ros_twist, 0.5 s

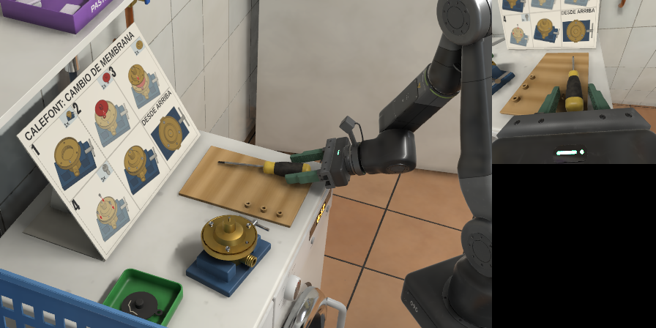R 301 -386 30, 75 -55 -38, -59 -81 0, 55. Camera 923 725 1152, -31 -68 -66, -91 40 1

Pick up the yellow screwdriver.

twist: {linear: {x: 0.014, y: -0.011, z: -0.008}, angular: {x: 0.00, y: 0.00, z: 0.00}}
gripper: {position: 0.015}
